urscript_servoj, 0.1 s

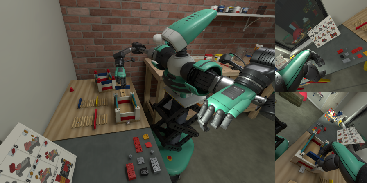R joints 111 74 -96 124 115 -57 -35, 420 -148 931, 2 4 -100, 20 98 5, 3, tips 15 39 123, 24 57 125, 6 57 125, -10 42 56, -22 41 51. L joints 116 112 -62 116 101 -92 6, 336 476 1108, 0 0 -100, -100 1 0, 16, tips 15 -31 124, 24 -62 125, 6 -62 125, -10 -40 66, -22 -39 60. Torso joints 184. Base. Camera 652 649 1385, -34 -78 -52, -92 38 3
servoj([1.9424, 1.2867, -1.6781, 2.1563, 2.0097, -0.9899, -0.6170]) # right
rq_move(247) # right
set_thumb([0.015, 0.039, 0.123]) # right
set_index([0.024, 0.057, 0.125]) # right
set_middle([0.006, 0.057, 0.125]) # right
set_ring([-0.010, 0.042, 0.056]) # right
set_little([-0.022, 0.041, 0.051]) # right
servoj([2.0181, 1.9562, -1.0750, 2.0316, 1.7662, -1.6101, 0.1062]) # left
rq_move(214) # left
set_thumb([0.015, -0.031, 0.124]) # left
set_index([0.024, -0.062, 0.125]) # left
set_middle([0.006, -0.062, 0.125]) # left
set_ring([-0.010, -0.040, 0.066]) # left
set_little([-0.022, -0.039, 0.060]) # left
set_torso([0.184])
set_base([0.000, 0.000, 0.0000])

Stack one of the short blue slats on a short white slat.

servoj([1.8951, 1.2952, -1.7043, 2.1755, 1.9927, -0.9520, -0.6539]) # right
rq_move(255) # right
set_thumb([0.016, 0.053, 0.118]) # right
set_index([0.022, 0.050, 0.122]) # right
set_middle([0.006, 0.049, 0.122]) # right
set_ring([-0.011, 0.043, 0.055]) # right
set_little([-0.021, 0.041, 0.051]) # right
servoj([2.0178, 1.9582, -1.0778, 2.0335, 1.7658, -1.6074, 0.1057]) # left
rq_move(213) # left
set_index([0.024, -0.061, 0.125]) # left
set_little([-0.021, -0.039, 0.059]) # left
set_torso([0.185])
set_base([0.000, 0.000, -0.0001])
